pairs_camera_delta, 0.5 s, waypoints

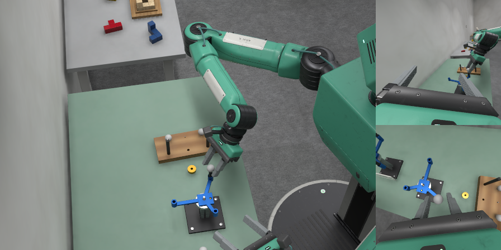R 73 132 1820, -41 75 52, -54 -66 53, 42. L 116 264 1484, -68 -53 50, 69 -23 69, 110. Camera 2488, -3 -60 -80

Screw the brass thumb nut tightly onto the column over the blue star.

R: position x=-11 y=-34 z=-24 rotation rx=+1.9 ry=-0.2 rz=-1.8 grip=+8 | L: position x=+0 y=+0 z=+0 rotation rx=+0.0 ry=-0.1 rz=+0.0
